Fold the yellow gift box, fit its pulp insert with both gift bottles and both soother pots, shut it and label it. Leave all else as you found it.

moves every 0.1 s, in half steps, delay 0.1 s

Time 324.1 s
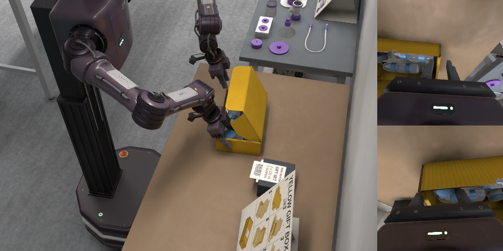C548 R519855549547588493519498598070e455754495 L517839608531595497518498598032e493739677

hold
R497500500500500500496
hold
hold
hold
hold
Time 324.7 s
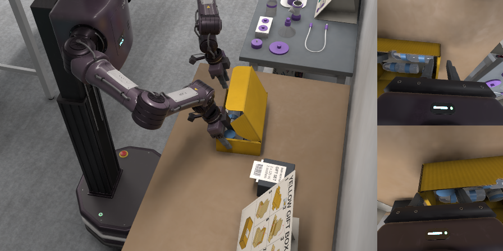C548 R519855549547588493519498598069e455754495 L517839608531595497518498598032e493739677

hold
R497498500500500497510
hold
R499498502500500500500
hold
hold
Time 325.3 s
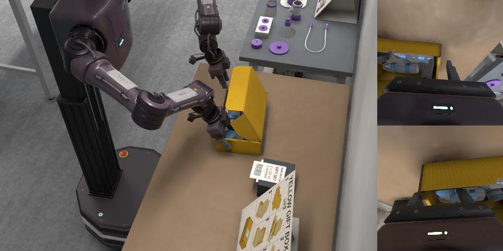C548 R519855549548588493519497598079e455754495 L517838608531595497518498598032e493739677

hold
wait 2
R494490500
R489474501500500497500
R486462501500500494500e495480490
R485460502498500493500
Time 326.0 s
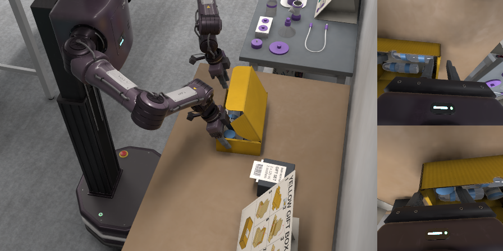C548 R518852549548587493519497598079e454753494 L517839608531595497518498598032e493739677

R489466488492504491460
R496476462485508487460
R500486455485508487460
R502494470491504489500
R505498486495502493500 L511504499499498489500
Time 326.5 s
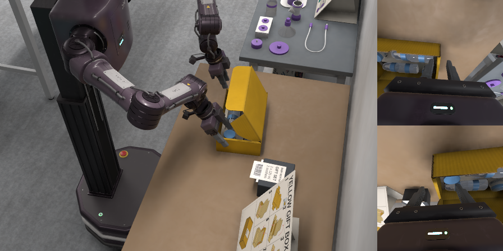C548 R516845543556581484523504597079e452750491 L517839608531595497518498598032e493739677

R505500491498502496467 L532510496498498466500e501526496
R511506494497502495500e499516502 L549518495495498454500e495552503
R519512493495504493500e503524508 L556524493497498452500e493564505
R524520494494504492500 L558528495500496460500e493564499
R527522494494504492500 L552532492501496474500e491558492
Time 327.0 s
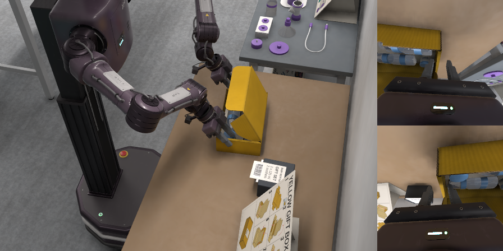C548 R519846539560577479525506597035e452752491 L527843607557582496515495599032e493748677

R528522492494504492500 L546534493502496483500e495544488
R527520494494504492500 L545536491503496487500e502530470
R518514492495502493500 L534528498504496490500
R505506488 L516512506
R496500489498500499500 L502500513
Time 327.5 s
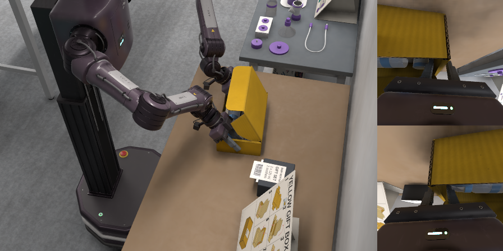C548 R527852537564572473529509595032e456756496 L540852605570572501510490599032e492759673

R494498489 L501496514
R493498483 L503498518
R494500476 L504500522
R494500473 L505498525
R495496475 L506496524
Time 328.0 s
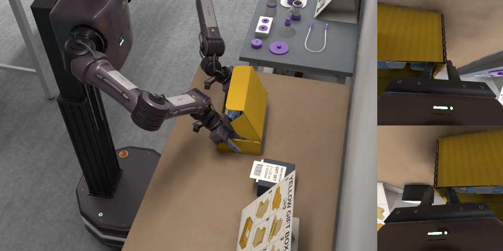C548 R526852536565571475528508596034e455755494 L540852606570572498511491599034e492758675

hold
R497502476 L506502524
R497506476 L506506524
R495506475 L506508524
R497504479 L504506520
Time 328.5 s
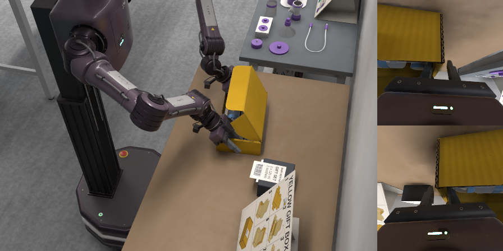C548 R526852536566572476527507596035e454754494 L540852607570572497512492599035e492757675

R498504485 L504502514
R498502490 L502502507
R500502497 L502500501504496498500
R500502500 L501500498
R500500503 L500500497e503502484
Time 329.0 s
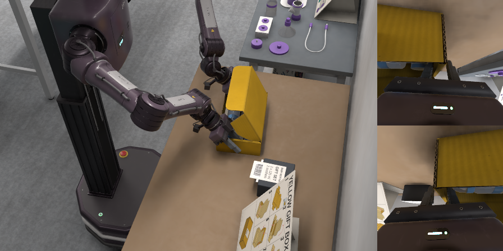C548 R527852537565571474528509596032e455756495 L540853606570571499511491599032e492759674

R499498504 L497498497
R499496504 L497496495
R491490508502498501500 L488490495499502502500
R479478511507494504500e493480486 L476478500495506506500
R461462511510492506500e481470470 L461464505494508510500
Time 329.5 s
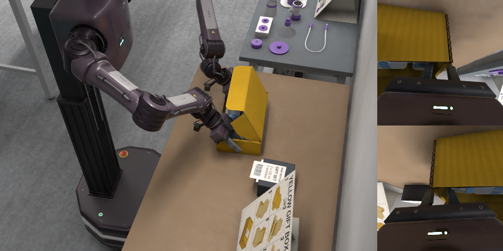C548 R526852538565572474529509595032e455756495 L540852605570571500511490599032e492759673

R443450514511494512500e472476465 L441450510495506514500
R436452516511496523500e476484473 L433452510499504526500
R440466514512496535500e488484489 L440464508502502537500
R450478512511498542500e503484500 L450478509504502544500
R455484511511500545500e511486509 L454484507506502548500
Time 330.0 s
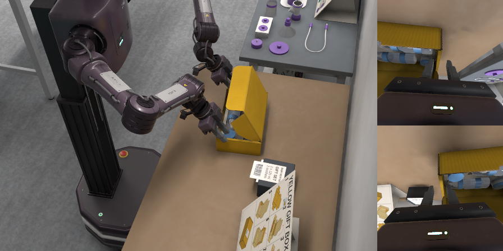C548 R512841541552584486522503598032e449750488 L525841607554584494517496598032e490754682

R465488509510500538500e511486509 L466488505505500537500e510478485
R482492505 L482492503504500517500e508486488
Le504496493
hold
hold
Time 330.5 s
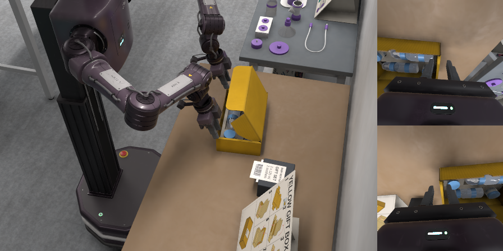C548 R506839543530595491521502598032e450747489 L518839608532595497519497598032e491750681

R519508493493500481500 L523508498497498479500
R540516487486502458500 L545518494496498456500
R547522486486504453500 L552524495497498452500e500518494
R552526487486504458500 L553528494496496456500
R550532485488502468500e514516517 L553532494498496466500
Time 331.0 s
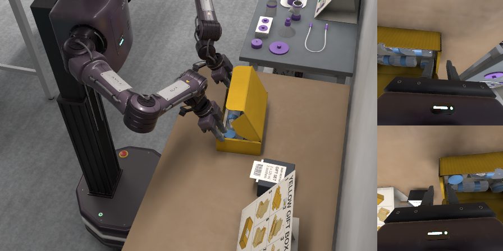C548 R513842541551584484523505597032e450751489 L526842607553585495517495598032e491753680

R549536487492502479500e520510520 L548538494500498479500
R549536487495502485500e522512530 L546540493500498484500
R542536489495502488500 L543536493499498486500
R523520489 L526520501
R505504488 L508506509
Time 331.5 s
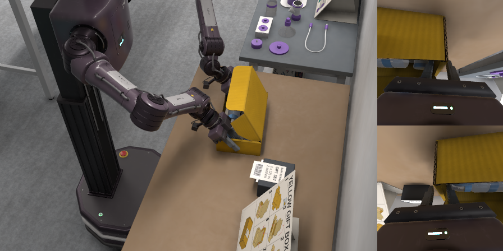C548 R526852537566572476527508596032e455755494 L540853605570571497512493599032e492757674

R496498486 L499498513
R495498485 L500498518
R496498480 L503498521
R495498475 L506500524
L507500525
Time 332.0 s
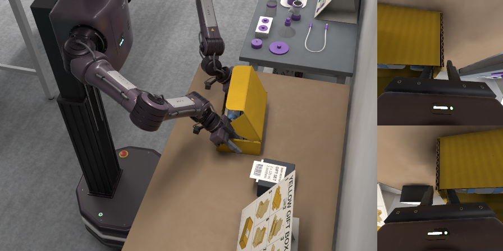C548 R527853536567571478525506597034e454754493 L541853606570571494514494599034e492756675

hold
hold
hold
R495498475 L506500524
R495496475 L506496524
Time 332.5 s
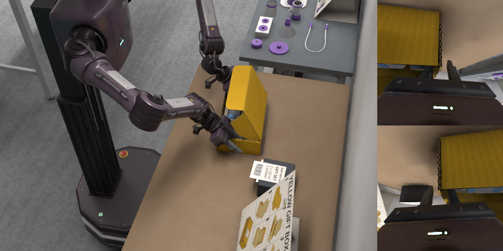C548 R527853536567571479524505597035e453753493 L541853606570571493515495599035e492755676

R497494476 L506494524
L506496524
R495498475
hold
hold
R497500476
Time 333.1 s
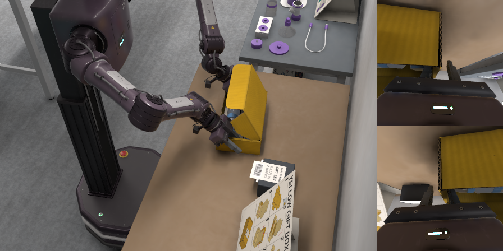C548 R527852536567571479524505597035e453753492 L541852606570571493515496599035e492755677

hold
R497504476 L506504524
R497506476 L506506524
R495508475 L506508524
R495508475 L506508524
R494508476 L506508524e502502491
R496506478 L506508524
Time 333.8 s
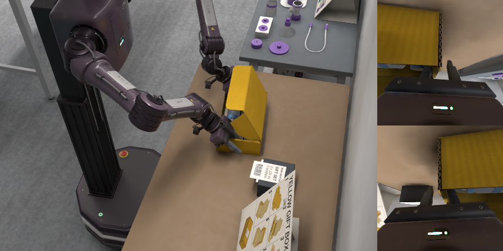C548 R527853536567571479524505597035e453754493 L541853606570571493515495599035e492755676

R497504476
hold
R497504479 L506506521
R498504485 L504504517
R498504487 L504504514
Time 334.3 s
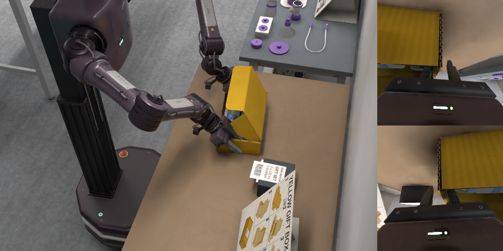C548 R527853536567571479525505597034e454754493 L541854606570571493514496599034e492755675

R499504492 L502504510
R500504494 L502504507
R500504497e508506512 L503504503
R500502500e509502511 L502504501
R502500501 L500502500
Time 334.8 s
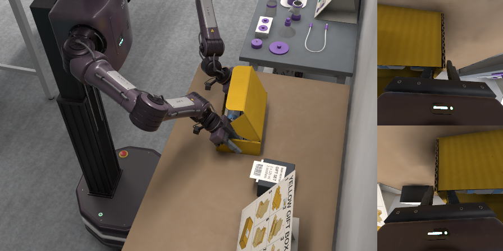C548 R527853536567571477526507596032e454755494 L541854606571571495513494599032e492756674

R500498503 L497498497
R496494507 L494494495
R486484509502500501500 L487484497500500503500
R474474509503498505500 L476472500499502507500
R454458510506496511500 L455456506498504511500e492484527
